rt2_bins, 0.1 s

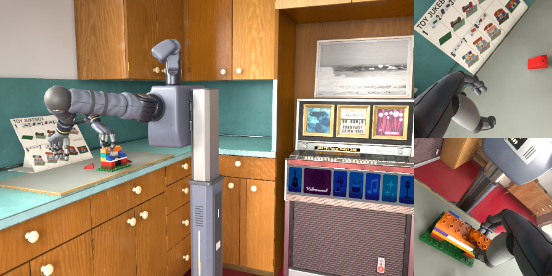R 411 45 119, -1 1 -100, -100 -2 1, 26, tips 15 27 124, 23 67 125, 6 68 125, -10 43 56, -22 41 51. L 510 238 101, 0 0 -100, -95 33 0, 53, tips 15 -13 125, 23 -81 126, 6 -81 125, -10 -40 66, -21 -39 59. Base. Camera -809 1490 413, 42 -90 -13, -91 -42 -1

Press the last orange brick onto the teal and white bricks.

0 128 128 126 128 128 128 226 129 132 126 128 126 127 128 126 127 128 128 128 128 128 128 128 128 128 128 128 128 114 128 128 128 128 128 128 128 128 128 128 128 128 128 128 128 128 128 128
